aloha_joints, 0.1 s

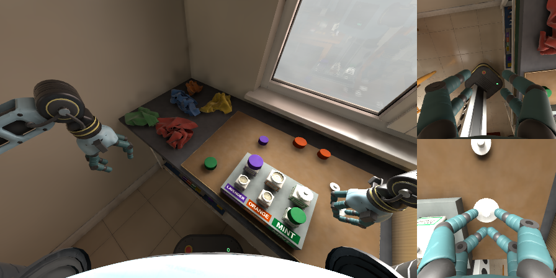R joints 76 124 -99 137 -100 70 -33, 229 -435 77, 0 0 -100, -67 -74 -1, 26, tips 19 -21 131, 19 21 131, -19 7 131, -19 -4 131. L joints 81 81 -73 129 -86 97 1, 364 295 194, 1 0 -100, 68 -73 1, 51, tips 19 34 131, 19 -34 131, -19 -34 131, -19 34 131. Torso joints 639. Base. Head 0 51. Camera 127 -1 584, 63 0 -78, 0 -100 0
[1.414, 1.414, -1.275, 2.256, -1.503, 1.689, 0.019, 0.46, 0.019, 0.034, 0.131, 0.019, -0.034, 0.131, -0.019, -0.034, 0.131, -0.019, 0.034, 0.131, 1.333, 2.159, -1.729, 2.393, -1.745, 1.227, -0.584, 0.23, 0.019, -0.021, 0.131, 0.019, 0.021, 0.131, -0.019, 0.007, 0.131, -0.019, -0.004, 0.131, 0.639, 0.000, 0.000, 0.000, -0.003, 0.888]

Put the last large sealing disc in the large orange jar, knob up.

[1.411, 1.414, -1.281, 2.256, -1.508, 1.683, 0.018, 0.46, 0.019, 0.033, 0.131, 0.019, -0.034, 0.131, -0.019, -0.034, 0.131, -0.019, 0.034, 0.131, 1.437, 1.990, -1.559, 2.431, -1.614, 1.460, -0.306, 0.10, 0.019, -0.015, 0.129, 0.019, 0.010, 0.128, -0.019, -0.001, 0.127, -0.019, 0.005, 0.127, 0.641, 0.000, 0.000, 0.001, -0.003, 0.888]
